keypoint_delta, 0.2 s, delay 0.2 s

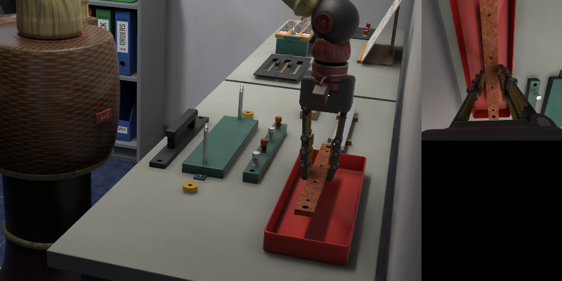R 226 495 1152, 0 100 -1, -96 0 29, 31. Base. Camera 574, 2 36 93, 100 -5 0

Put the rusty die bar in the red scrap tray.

R498517502488499504511499497 B500500500
